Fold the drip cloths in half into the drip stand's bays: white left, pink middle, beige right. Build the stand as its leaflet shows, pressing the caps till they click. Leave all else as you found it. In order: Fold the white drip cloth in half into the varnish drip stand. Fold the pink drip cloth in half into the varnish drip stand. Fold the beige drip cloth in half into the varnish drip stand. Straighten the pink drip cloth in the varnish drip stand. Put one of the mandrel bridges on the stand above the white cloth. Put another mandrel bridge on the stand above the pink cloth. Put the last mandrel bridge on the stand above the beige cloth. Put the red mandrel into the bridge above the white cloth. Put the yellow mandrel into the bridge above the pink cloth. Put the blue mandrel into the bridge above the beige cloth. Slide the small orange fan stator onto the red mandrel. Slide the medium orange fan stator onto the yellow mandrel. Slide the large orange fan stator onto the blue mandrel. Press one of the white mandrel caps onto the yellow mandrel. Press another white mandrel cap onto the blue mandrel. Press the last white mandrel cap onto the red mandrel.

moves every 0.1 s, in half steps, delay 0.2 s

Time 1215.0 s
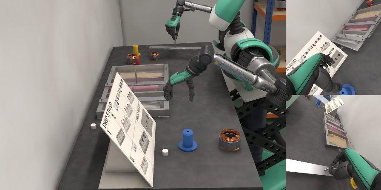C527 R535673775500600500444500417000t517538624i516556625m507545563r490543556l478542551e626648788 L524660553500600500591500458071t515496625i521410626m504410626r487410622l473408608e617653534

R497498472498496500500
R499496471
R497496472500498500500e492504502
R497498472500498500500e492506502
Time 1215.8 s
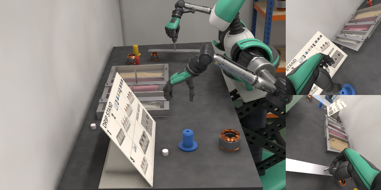C527 R534673763500600500447500415000t517538623i516556625m507545563r490543556l478542551e623649788 L524660553500600500591500458071t515496625i521410626m504410626r487410622l473408608e617653534

R499498471500498500500
R497498472
R497496472498498500500
R497498472498498500500
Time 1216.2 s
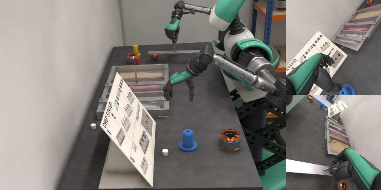C527 R533673757500600500449500414000t516538623i516556625m507545563r490543556l478542551e622648789 L524660553500600500591500458071t515496625i521410626m504410626r487410622l473408608e617653534

R497498472500498500500
R497498474500498500500
R499498471500498500500
R497496472500496500500
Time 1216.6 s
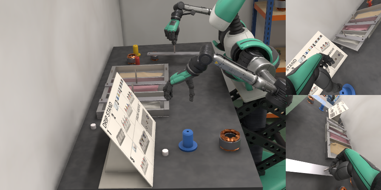C527 R532673750500600500450500413000t516538623i516556625m507545563r490543556l478542551e620648789 L524660553500600500591500458071t515496625i521410626m504410626r487410622l473408608e617653534

R497496474
R498498484
hold
Rt499509497
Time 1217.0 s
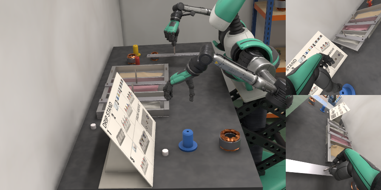C527 R532673745500600500452500412000t516538623i516556625m507545563r490543556l478542551e618648790 L524660553500600500591500458071t515496625i521410626m504410626r487410622l473408608e617653534

hold
R501496498
R499496488
R496496478500498502500
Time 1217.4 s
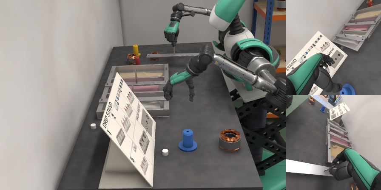C527 R532673745500600500452500412000t516538623i516556625m507545563r490543556l478542551e618648790 L524660553500600500591500458071t515496625i521410626m504410626r487410622l473408608e617653534

R495496474
R495496472
R493498473
R491498473500498500500
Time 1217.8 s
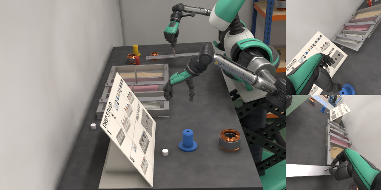C527 R531673740500600500453500412000t515538623i516556625m507545563r490543556l478542551e615648790 L524660553500600500591500458071t515496625i521410626m504410626r487410622l473408608e617653534

R489498474
R489496474
R489496474t502510497
R487498474
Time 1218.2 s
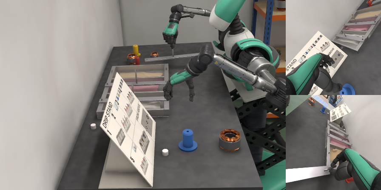C527 R529673735500600500453500412000t514538623i516556625m507545563r490543556l478542551e610648790 L524660553500600500591500458071t515496625i521410626m504410626r487410622l473408608e617653534

R486498477
R486498477
R486496477498498500500
R484496477
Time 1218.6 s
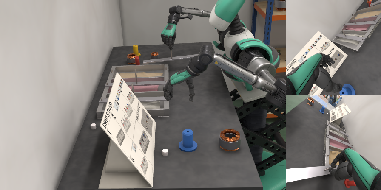C527 R526673730500600500453500412000t515538623i516556625m507545563r490543556l478542551e606648791 L524660553500600500591500458071t515496625i521410626m504410626r487410622l473408608e617653534

R482498480
R480498480
R479496483
R479496483
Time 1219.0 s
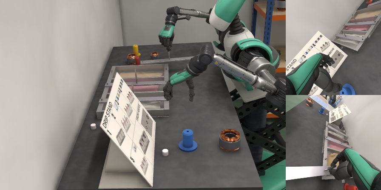C527 R522673725500600500454500411000t515538624i516556625m507545563r490543556l478542551e598648790 L524660553500600500591500458071t515496625i521410626m504410626r487410622l473408608e617653534

R479498483500502502500
R478498485
R476496488
R476496488
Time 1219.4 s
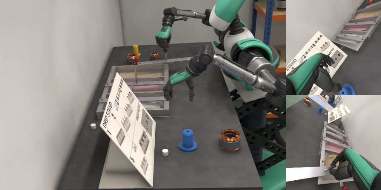C527 R518673721500600500454500411000t515538624i516556625m507545563r490543556l478542551e593648790 L524660553500600500591500458071t515496625i521410626m504410626r487410622l473408608e617653534

R476498488e471494493
R476498488
R475496490
R475498490
